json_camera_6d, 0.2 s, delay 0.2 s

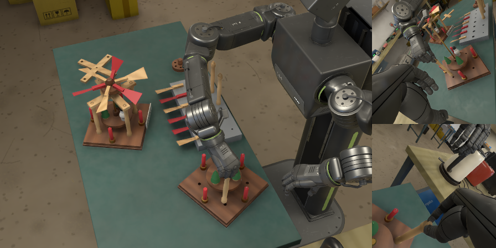R 119 139 1264, 2 66 75, 66 55 -51, 0, tips 13 29 104, 14 47 106, 6 38 54, -9 35 49, -18 34 44. L 292 163 1136, 1 65 76, 90 32 -29, 36, tips 12 -15 104, 18 -63 105, 3 -64 105, -10 -64 102, -23 -66 92. Base. Camera 1233, -1 -66 -75
{"right": {"position": [0.119, 0.139, 1.264], "rotation": [0.752, -0.505, 0.424, 0.659, 0.555, -0.508], "gripper": 0.000, "thumb": [0.013, 0.029, 0.104], "index": [0.014, 0.047, 0.106], "middle": [0.006, 0.038, 0.054], "ring": [-0.009, 0.035, 0.049], "little": [-0.018, 0.034, 0.044]}, "left": {"position": [0.292, 0.163, 1.136], "rotation": [0.428, -0.686, 0.588, 0.904, 0.319, -0.286], "gripper": 0.036, "thumb": [0.012, -0.015, 0.104], "index": [0.018, -0.063, 0.105], "middle": [0.003, -0.064, 0.105], "ring": [-0.010, -0.064, 0.102], "little": [-0.023, -0.066, 0.092]}, "base": [0.000, 0.000, 0.000]}

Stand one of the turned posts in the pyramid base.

{"right": {"position": [0.119, 0.143, 1.267], "rotation": [0.752, -0.506, 0.423, 0.658, 0.542, -0.522], "gripper": 0.001, "thumb": [0.014, 0.036, 0.102], "index": [0.015, 0.040, 0.103], "middle": [0.006, 0.037, 0.054], "ring": [-0.009, 0.035, 0.049], "little": [-0.018, 0.034, 0.044]}, "left": {"position": [0.292, 0.163, 1.136], "rotation": [0.428, -0.686, 0.588, 0.904, 0.319, -0.286], "gripper": 0.036, "thumb": [0.012, -0.015, 0.104], "index": [0.018, -0.063, 0.105], "middle": [0.003, -0.064, 0.105], "ring": [-0.010, -0.065, 0.102], "little": [-0.023, -0.066, 0.091]}, "base": [0.000, 0.000, 0.000]}
